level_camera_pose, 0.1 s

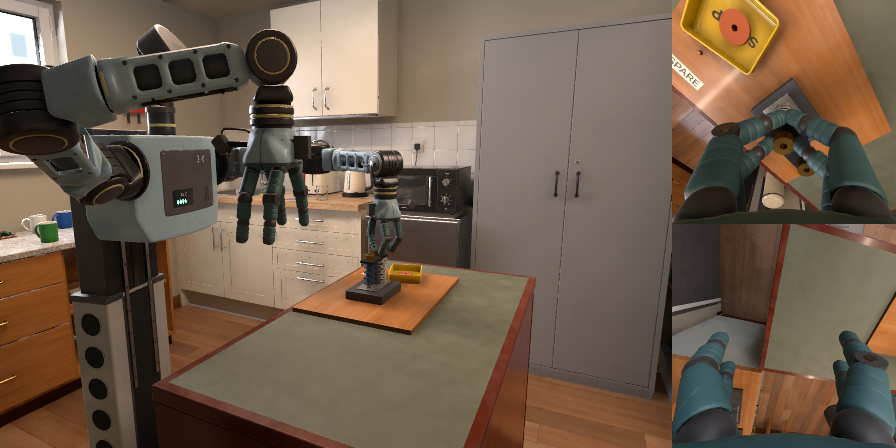R -86 109 613, 0 100 0, 27 0 96, 112, tips 19 -66 131, 19 66 131, -19 66 131, -19 -66 131. L 123 267 1118, -1 100 0, 39 1 -92, 0, tips 19 7 126, 19 -4 125, -19 -17 130, -19 16 130. Base. Camera 1253, 0 18 98, 100 1 0
R478527403500600500527500596112t500500500i500500500m500500500r500500500 L531567529499600500539501408000t500500500i500500500m500500500r500500500 B500500500

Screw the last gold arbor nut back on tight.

L531567527500600501479501402011t500510504i500486505m500503499r500497499
